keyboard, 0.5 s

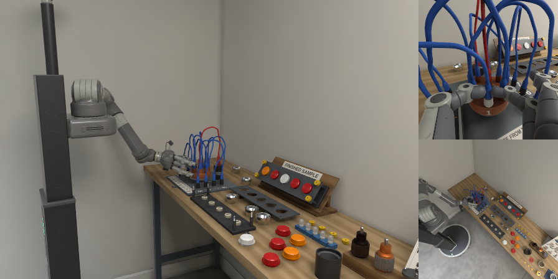R -89 457 1721, 98 21 7, 6 7 -100, 7, tips 0 -17 157, 30 94 176, 0 14 159, -30 95 176. Base. Camera 558, 0 18 98, 100 -1 0

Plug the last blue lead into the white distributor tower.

> a15 r10 s1 z8 thumb 0 -14 5 index 0 2 -1 middle 0 20 9 ring 0 2 -1
